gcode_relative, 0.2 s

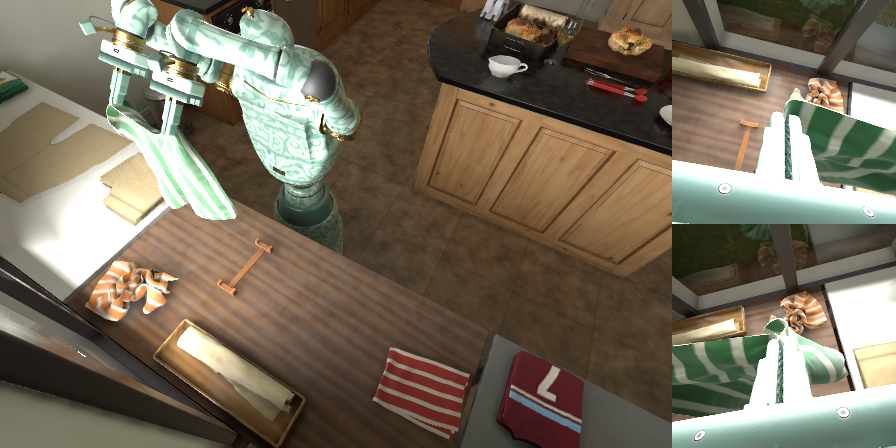R 516 -156 1391, 68 0 -73, -1 -100 -1, 2. L 527 26 1384, 66 1 -75, 1 -100 -1, 2. Base. Camera 894 676 1920, -51 -28 -81, -51 86 2

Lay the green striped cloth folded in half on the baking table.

T1 G91 G1 X0.0 Y0.0 Z0.0 A0.0 B0.0 C0.0 S0.0
T2 G91 G1 X0.0 Y0.0 Z0.0 A0.0 B0.0 C0.0 S0.5
M100 (base) -0.7 28.3 0.0
